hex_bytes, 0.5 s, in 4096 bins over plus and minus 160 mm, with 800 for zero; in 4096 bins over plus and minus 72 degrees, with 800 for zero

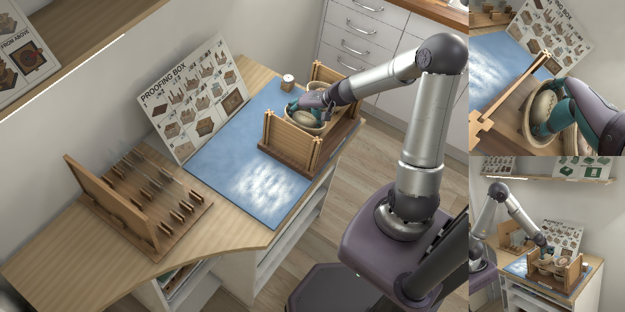R 228 1121 928, 0 100 4, -85 -3 52, 87, tips 15 -4 124, 23 98 125, 6 99 125, -10 41 66, -22 39 59. Base. Camera 1283, -1 82 57, 100 1 0

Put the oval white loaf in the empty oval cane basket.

8008008008008008004FD80286D8037F87B88088007BC7FC8017FF7C080C80D7D4800800800
